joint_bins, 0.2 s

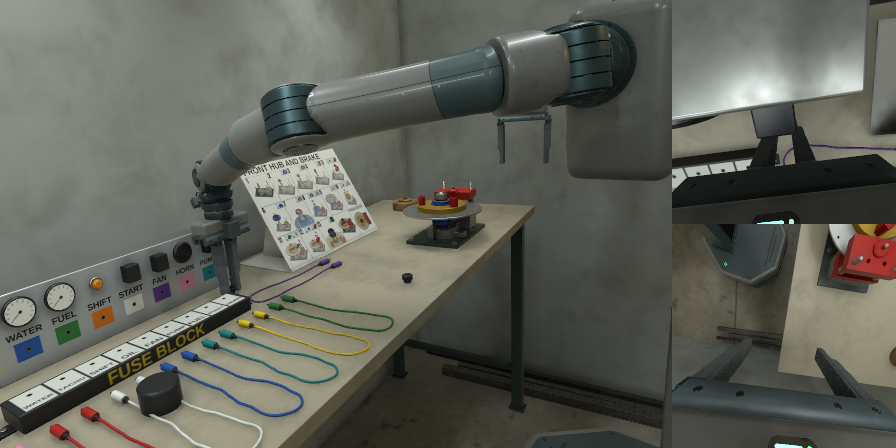R joints 104 78 -102 130 -87 89 -49, 428 -411 184, 0 0 -100, 98 18 0, 118. L joints 84 47 -105 58 -83 72 -160, 706 509 18, 0 0 -100, 18 -98 0, 22. Torso joints 709. Base. Camera -202 1033 394, 70 -67 -24, -71 -70 -9

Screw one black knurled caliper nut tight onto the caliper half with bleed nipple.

128 128 128 128 128 128 128 235 128 128 128 128 128 129 128 0 128 128 128 128
